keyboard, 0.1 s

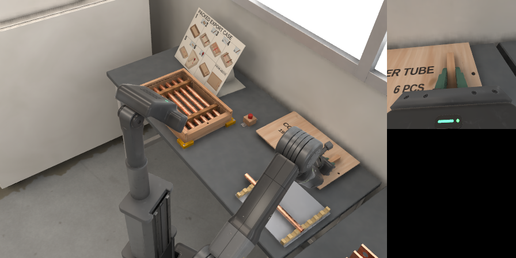R 590 1184 1010, 68 56 47, 56 0 -83, 20. Base. Camera 1225, 2 70 71, 100 -3 0

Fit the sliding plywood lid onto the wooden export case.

> a1 r7 s1 x19
